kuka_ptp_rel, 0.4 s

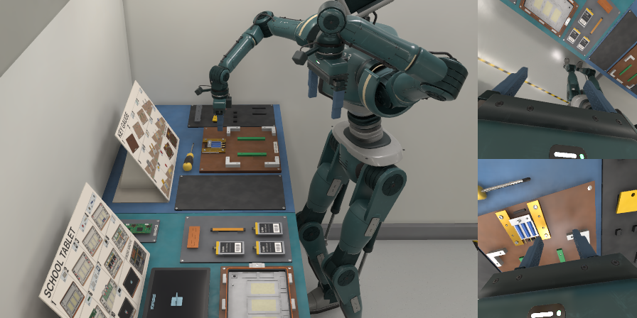R joints 68 77 -95 107 77 -66 54, 371 -396 73, 0 0 -100, -37 -93 0, 58. L joints 160 61 -126 93 -58 115 -151, 359 378 521, 0 0 -100, 0 -100 0, 110. Torso joints 472. Base. Camera 960 1428 1109, -29 -80 -53, -94 34 0

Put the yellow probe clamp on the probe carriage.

R: PTP_REL {A1 -2.49, A2 8.36, A3 1.03, A4 -6.26, A5 5.50, A6 3.71, A7 -13.77}
R: GRIP(58.3)
